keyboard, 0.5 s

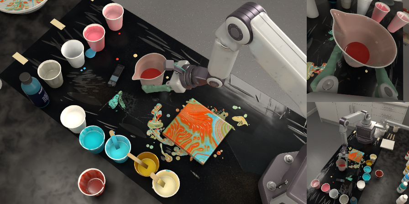R -4 894 514, -78 54 30, 37 1 93, 75. Camera 954, 0 90 43, 100 0 0

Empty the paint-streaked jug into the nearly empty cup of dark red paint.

> a54 r62 s55 q22 x2
